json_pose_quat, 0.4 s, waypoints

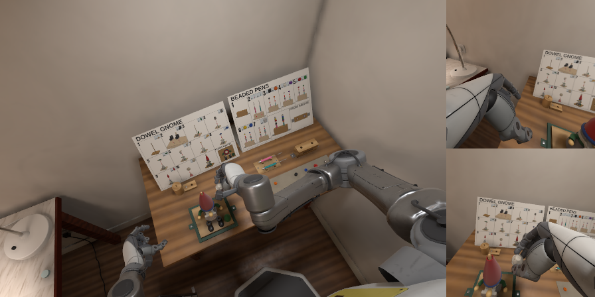R 530 -64 271, 19 37 -91, 88 -47 0, 19, tips 15 30 135, 26 65 135, 7 66 136, -11 45 64. L 541 210 205, 25 -59 -77, -92 -39 0, 46, tips 12 -8 134, 17 -93 135, 7 -47 80, -11 -44 71. Camera 239 44 983, 48 -24 -84, -56 -82 -9
{"right": {"position": [0.530, -0.064, 0.271], "rotation": [0.109, -0.838, -0.503, -0.182], "gripper": 0.019, "thumb": [0.015, 0.030, 0.135], "index": [0.026, 0.065, 0.135], "middle": [0.007, 0.066, 0.136], "ring": [-0.011, 0.045, 0.064]}, "left": {"position": [0.541, 0.210, 0.205], "rotation": [0.187, 0.785, -0.519, 0.283], "gripper": 0.046, "thumb": [0.012, -0.008, 0.134], "index": [0.017, -0.093, 0.135], "middle": [0.007, -0.047, 0.080], "ring": [-0.011, -0.044, 0.071]}}

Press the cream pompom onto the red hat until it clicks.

{"right": {"position": [0.533, -0.050, 0.308], "rotation": [0.119, -0.811, -0.545, -0.176], "gripper": 0.004, "thumb": [0.015, 0.037, 0.133], "index": [0.025, 0.063, 0.135], "middle": [0.007, 0.063, 0.134]}, "left": {"position": [0.540, 0.210, 0.206], "middle": [0.007, -0.047, 0.079]}}
